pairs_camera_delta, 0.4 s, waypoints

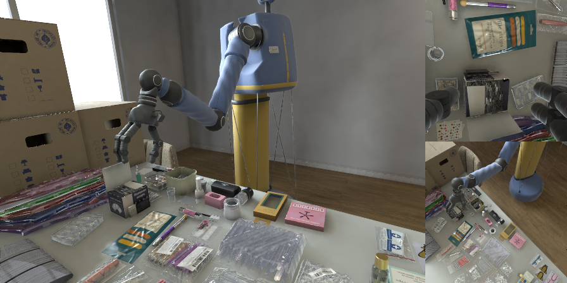R -249 53 805, -15 99 -2, -59 -10 -80, 97, tips 0 -61 177, 15 59 178, -15 59 178. Camera 444, -6 -96 -26

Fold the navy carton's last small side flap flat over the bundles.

done
